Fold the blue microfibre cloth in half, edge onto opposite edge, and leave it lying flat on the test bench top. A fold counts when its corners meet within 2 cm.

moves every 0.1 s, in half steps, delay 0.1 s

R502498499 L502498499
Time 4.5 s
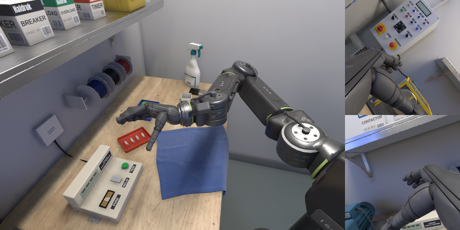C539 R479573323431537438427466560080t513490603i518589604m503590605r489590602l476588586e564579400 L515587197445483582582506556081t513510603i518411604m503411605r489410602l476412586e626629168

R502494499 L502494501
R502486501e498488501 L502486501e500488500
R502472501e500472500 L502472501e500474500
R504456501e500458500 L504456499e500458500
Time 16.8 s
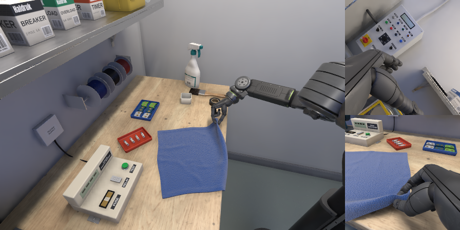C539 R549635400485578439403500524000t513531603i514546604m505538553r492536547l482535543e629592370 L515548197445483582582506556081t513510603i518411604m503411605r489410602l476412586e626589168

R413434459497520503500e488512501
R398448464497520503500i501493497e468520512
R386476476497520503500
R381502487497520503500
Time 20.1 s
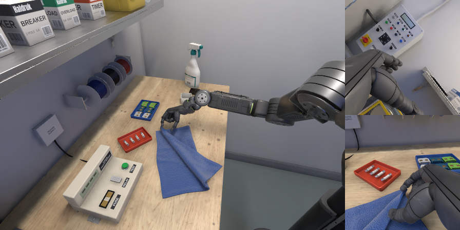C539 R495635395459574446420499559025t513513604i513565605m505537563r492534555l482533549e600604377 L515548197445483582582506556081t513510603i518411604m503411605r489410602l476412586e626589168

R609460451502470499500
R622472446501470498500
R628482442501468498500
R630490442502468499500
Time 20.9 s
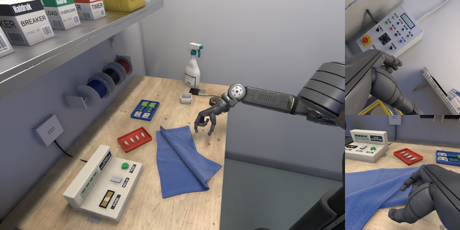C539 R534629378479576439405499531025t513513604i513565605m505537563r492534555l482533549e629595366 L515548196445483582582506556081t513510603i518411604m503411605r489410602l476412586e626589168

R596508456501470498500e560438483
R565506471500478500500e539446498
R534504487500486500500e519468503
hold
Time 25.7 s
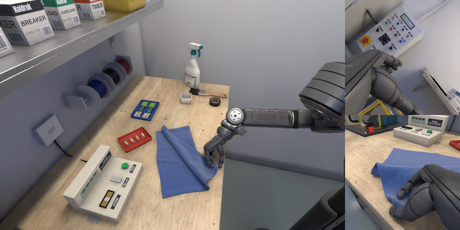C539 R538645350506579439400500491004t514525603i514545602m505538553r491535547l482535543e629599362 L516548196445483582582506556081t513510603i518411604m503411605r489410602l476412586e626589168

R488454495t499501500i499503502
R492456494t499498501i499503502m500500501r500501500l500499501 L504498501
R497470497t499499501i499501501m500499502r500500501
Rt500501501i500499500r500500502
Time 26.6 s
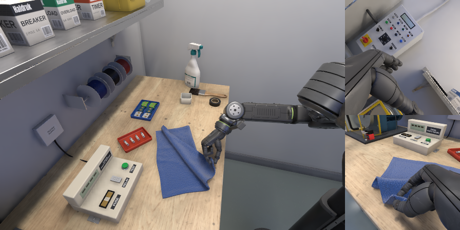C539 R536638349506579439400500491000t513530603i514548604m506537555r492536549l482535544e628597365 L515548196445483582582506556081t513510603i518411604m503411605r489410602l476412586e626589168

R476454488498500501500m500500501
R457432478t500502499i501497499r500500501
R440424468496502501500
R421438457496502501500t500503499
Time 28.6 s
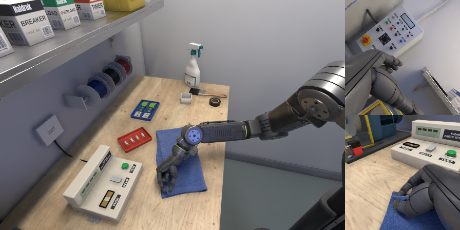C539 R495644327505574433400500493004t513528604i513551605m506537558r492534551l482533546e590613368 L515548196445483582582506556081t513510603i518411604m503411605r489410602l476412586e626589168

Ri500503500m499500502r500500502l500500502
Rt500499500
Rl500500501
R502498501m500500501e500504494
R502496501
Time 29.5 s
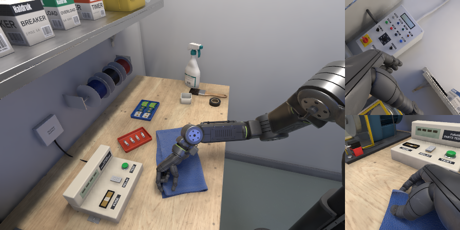C539 R495644327505574433400500493015t512520605i513559606m505537562r492534555l482533550e590614367 L515548196445483582582506556081t513510603i518411604m503411605r489410602l476412586e626589168

R505466505
R509452510
R519438524500504500500
R532430543500510500500t500497500i500502500
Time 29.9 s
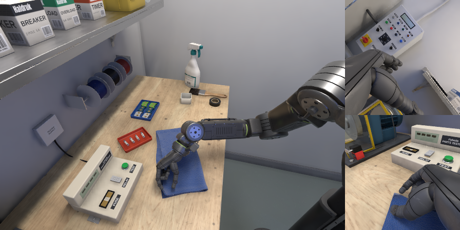C539 R495639327504575433400500493015t512520605i513559606m505537562r492534555l482533550e590612369 L515548196445483582582506556081t513510603i518411604m503411605r489410602l476412586e626589168

R548430566500516500500t500492500i500507500
R561436583500518500500t500488500i500511500
R570448595500520500500
R574458603502522499500
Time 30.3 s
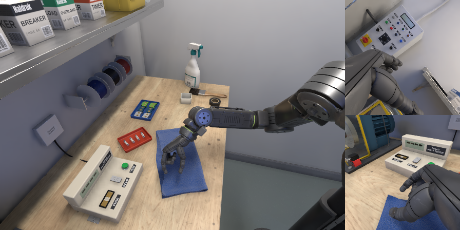C539 R501628336499575434400500500025t512514605i513565606m505537562r492534555l482533550e598608373 L515548196445483582582506556081t513510603i518411604m503411605r489410602l476412586e626589168

R576468609502522499500
R578474610502522499500
R579480612502522499500
R581484611502522499500
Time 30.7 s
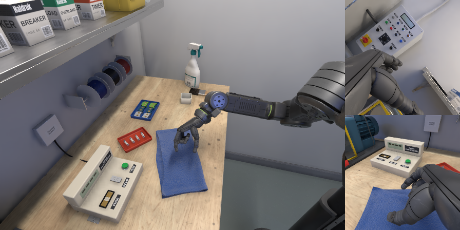C539 R513622353492575435401500513033t512508605i513570606m505537562r492534555l482533550e613602373 L515548196445483582582506556081t513510603i518411604m503411605r489410602l476412586e626589168

R581488611502522499500
R581490613500522500500
R579492614500524500500
R578494610502524499500
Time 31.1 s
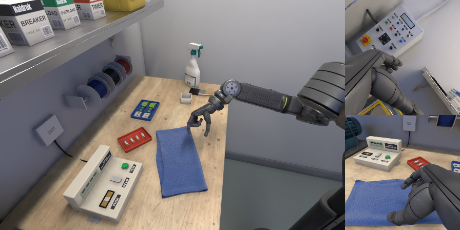C539 R525620371484576437403500525033t512508605i513570606m505537562r492534555l482533550e624597370 L515548196445483582582506556081t513510603i518411604m503411605r489410602l476412586e626589168

R571496599502524499500
R561498583502522499500
R541500555
hold
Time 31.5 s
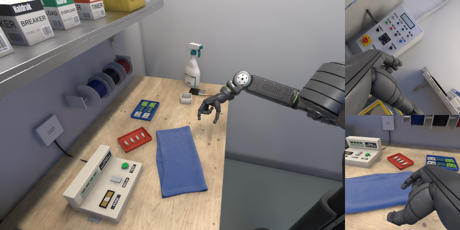C539 R536619388476576440407500537033t512508605i513570606m505537562r492534555l482533550e631593367 L515548197445483582582506556081t513510603i518411604m503411605r489410602l476412586e626589168

hold
hold
hold
hold
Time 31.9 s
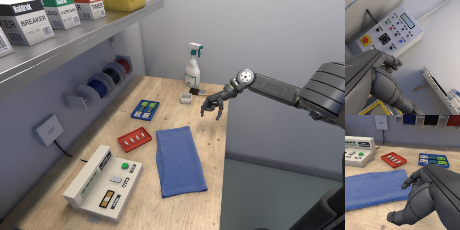C539 R539619391474577441408500540033t512508605i513570606m505537562r492534555l482533550e632593366 L515548197445483582582506556081t513510603i518411604m503411605r489410602l476412586e626589168

hold
hold
hold
hold
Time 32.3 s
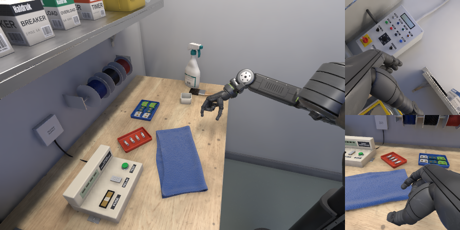C539 R539619392474577441408500540033t512508605i513570606m505537562r492534555l482533550e632593366 L515548197445483582582506556081t513510603i518411604m503411605r489410602l476412586e626589168

hold
hold
hold
hold
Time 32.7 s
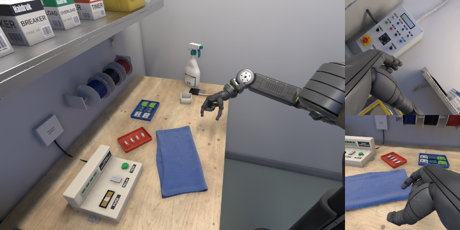C539 R539619392474577441408500540033t512508605i513570606m505537562r492534555l482533550e632593366 L515548197445483582582506556081t513510603i518411604m503411605r489410602l476412586e626589168

done
